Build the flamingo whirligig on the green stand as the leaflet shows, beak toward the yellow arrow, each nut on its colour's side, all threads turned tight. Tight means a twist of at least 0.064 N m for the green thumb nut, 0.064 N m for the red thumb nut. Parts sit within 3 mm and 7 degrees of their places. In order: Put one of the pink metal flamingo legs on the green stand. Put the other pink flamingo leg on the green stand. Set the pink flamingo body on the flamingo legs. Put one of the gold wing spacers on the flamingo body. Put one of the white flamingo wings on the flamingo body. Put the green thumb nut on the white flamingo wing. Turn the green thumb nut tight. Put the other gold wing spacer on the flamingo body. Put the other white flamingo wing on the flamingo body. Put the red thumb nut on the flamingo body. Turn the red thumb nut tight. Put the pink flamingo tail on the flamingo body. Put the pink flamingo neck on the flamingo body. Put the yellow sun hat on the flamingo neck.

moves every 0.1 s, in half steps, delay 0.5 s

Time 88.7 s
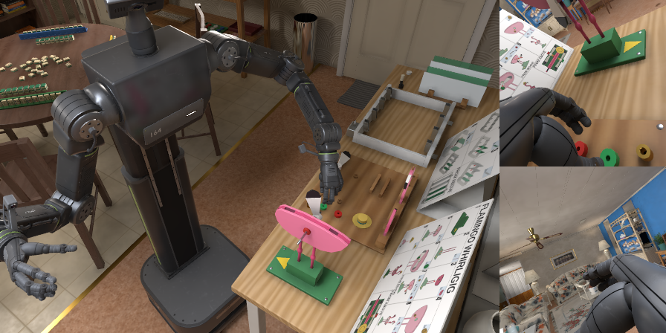C544 R404650341597524499508465407081t513490603i518589604m503590605r489590602l476588586e364698419 L548731446498600498488502599036t512485604i520437605m505437606r492466555l482467550e523667536

hold
hold
hold
L498498500
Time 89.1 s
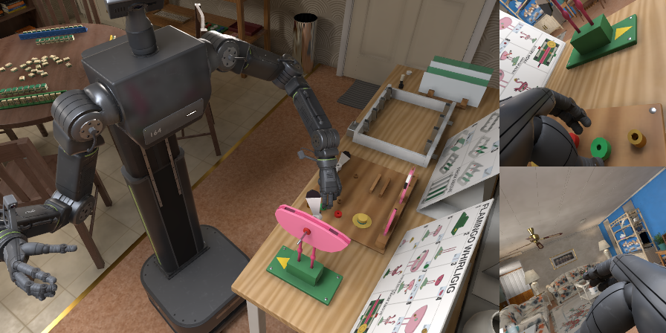C544 R404650341597524499508465407081t513490603i518589604m503590605r489590602l476588586e364698419 L549735447500600499490501599036t512485604i520437605m505437606r492466555l482467550e522668535

hold
hold
L500518500
L500536502
L500542502
L500534502500500500500
L500522500
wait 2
L498500502
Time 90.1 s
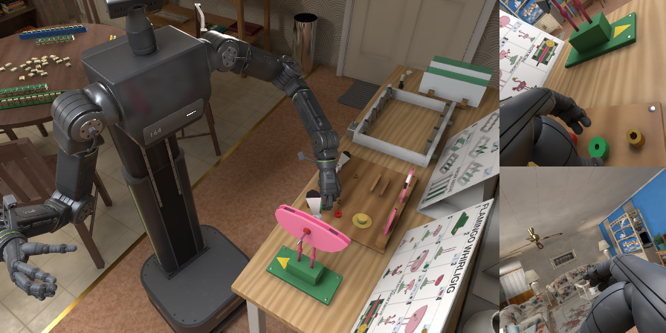C544 R404650341597524499508465407081t513490603i518589604m503590605r489590602l476588586e364698419 L549739446500600500490500599036t512485604i520437605m505437606r492466555l482467550e521670534

hold
hold
Lt500495500i500505500m500506500
hold
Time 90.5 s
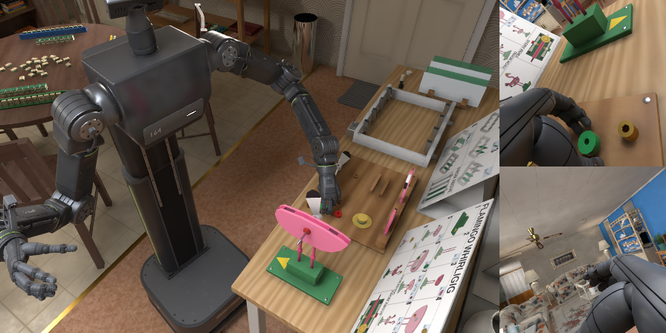C544 R404650341597524499508465407081t513490603i518589604m503590605r489590602l476588586e364698419 L549742446500600500490500599036t512485604i520437605m505437606r492466555l482467550e521672533

Lt500495500i500505500m500506499
Lt500496500i500505500m500506499
Lt500496500i500505500m500506500
Lt500496500i500505500
Lt500501500i500506500m500499500
Lt500501500i500506500
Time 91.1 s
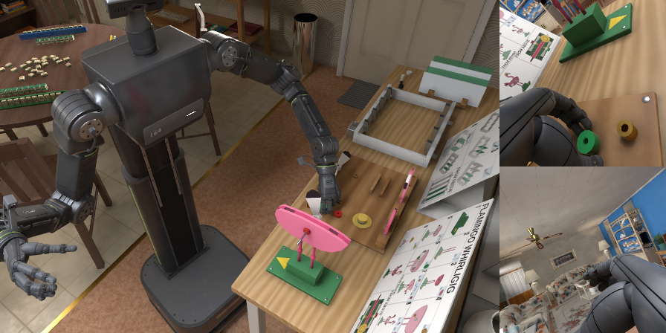C544 R404650341597524499508465407081t513490603i518589604m503590605r489590602l476588586e364698419 L549743446500600500490500599027t512481604i520441605m505442606r492466555l482467550e521672533

Lt500497499i499501499m500503499
Lt501490498i499501499m500505499r500500499
Lt501489498m500505499r500500497l501500498
Lt501492499
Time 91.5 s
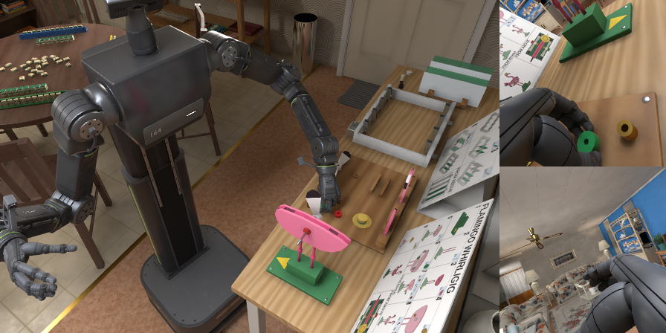C544 R404650341597524499508465407081t513490603i518589604m503590605r489590602l476588586e364698419 L549742446500600500490500599020t512479605i520447606m505446606r492466555l482467550e521672533

Lt501492498i499504499m500505498
Lt501491498r500500498l500500498
Lm500506498r500500498
Lr500500498l500500498
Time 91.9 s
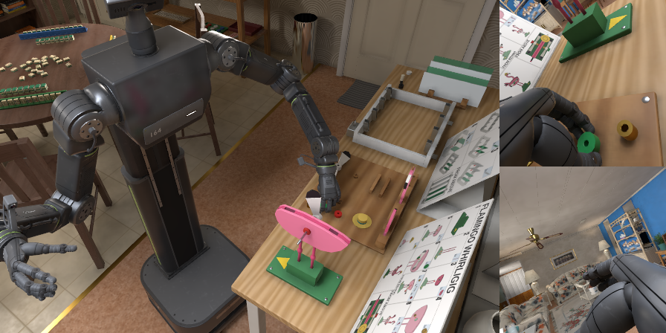C544 R404650341597524499508465407081t513490603i518589604m503590605r489590602l476588586e364698419 L549743446500600500490500599019t512478604i520448605m505447605r492466555l482467550e521672533

Lt501490498r500500498l501499498
Lr500500498
L500494502i500504499r500499498l500499498
L500474502
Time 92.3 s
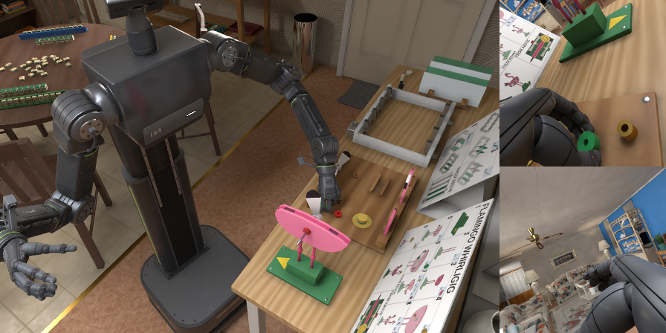C544 R404650341597524499508465407081t513490603i518589604m503590605r489590602l476588586e364698419 L549743446500600500490500599018t513478604i520448605m505447605r492466552l482467547e521672533

L498452500500500502500t500489497
L498436496497492510500i499505498m499507497r499499499l500499499
L497430490497484520500
L497438484494476528500t501489497
L495448478492472534500t501488497r500499499
L496458476492470536500
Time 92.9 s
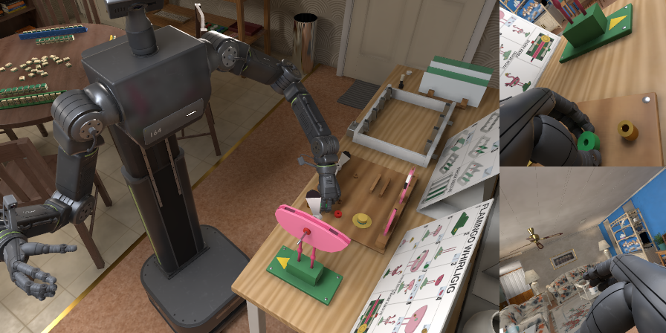C544 R404650341597524499508465407081t513490603i518589604m503590605r489590602l476588586e364698419 L549741447500600500490500599018t513477605i520448605m505447606r492466548l482466544e521670534

L494460474491470538500
L494462474491470538500
L492462471489470539500
L492464471489470539500
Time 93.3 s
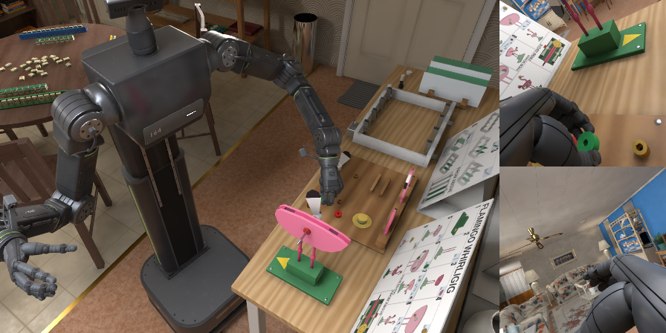C544 R404650341597524499508465407081t513490603i518589604m503590605r489590602l476588586e364698419 L548730445490599497481501598017t512477605i520448605m505447605r491465548l482465543e523667535

L492464471489470539500
L492464471489470537500
L492464469489470537500
L494462468489470537500
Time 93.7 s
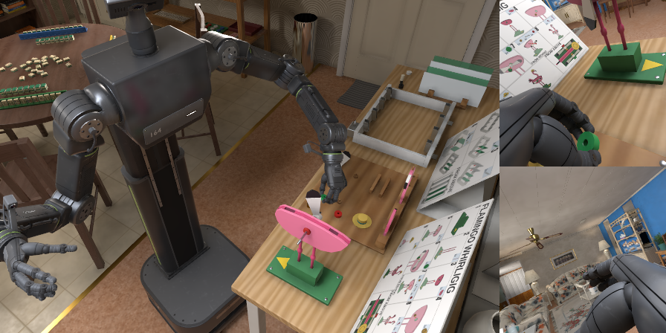C544 R404650341597524499508465407081t513490603i518589604m503590605r489590602l476588586e364698419 L547724440471595489465500594017t512477605i520448605m505447605r491464547l482465543e523668533

L494462468489470539500
L496464468489472539500
L496464470489472539500
L498464470489472539500
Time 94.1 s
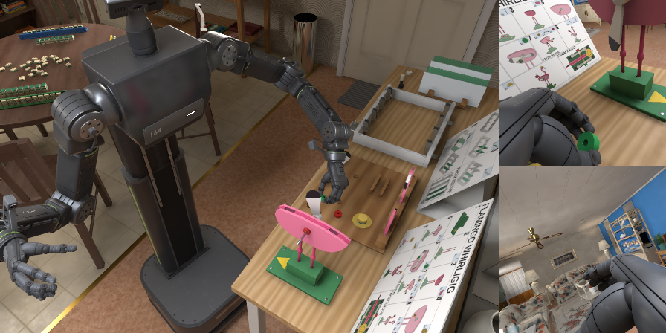C544 R404650341597524499508465407081t513490603i518589604m503590605r489590602l476588586e364698419 L545718435454586478450496586017t512477605i520448605m505447605r491464547l482465543e523670532

L496462472489472539500
L496462472487472539500
L498462472487474539500
L498466472487474541500
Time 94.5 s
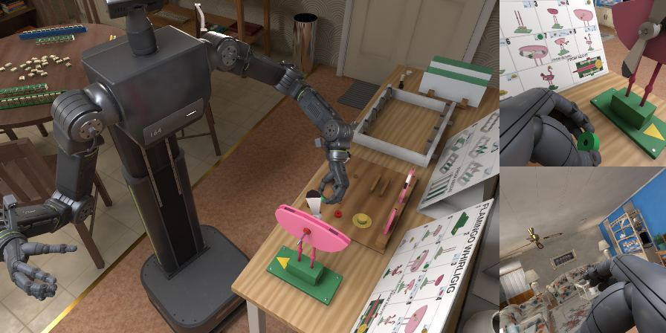C544 R404650341597524499508465407081t513490603i518589604m503590605r489590602l476588586e364698419 L544712429441573465438488578017t512477605i520448605m505447605r491464547l482465543e523672529

L498466472489474541500
L498468474489474541500
L496468474489474541500
L496472474487474541500
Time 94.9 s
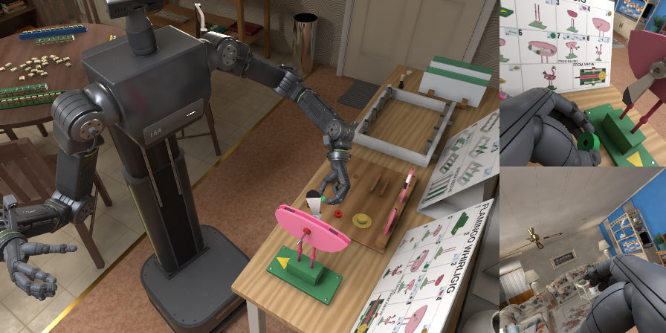C544 R404650341597524499508465407081t513490603i518589604m503590605r489590602l476588586e364698419 L544706424434557451431478569017t512477605i520448605m505447605r491464547l482465543e522674528

L494474474487474541500e493512491
L494476474487476541500
L494478474487476541500
L492480471487478539500
